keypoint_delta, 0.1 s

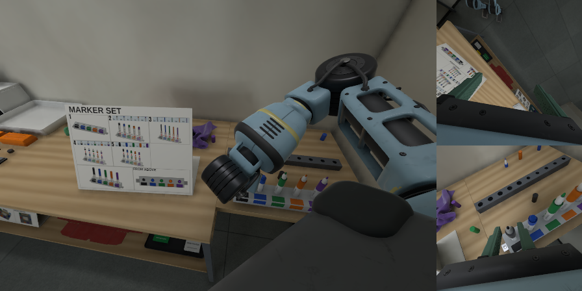R 84 406 320, 34 70 62, 88 0 -48, 34. L -502 34 28, 0 100 0, -86 0 -51, 110. Base. Head -31 42. Camera 524, 0 67 74, 100 0 0

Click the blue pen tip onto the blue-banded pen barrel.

R501477501 L500500500 B500500500
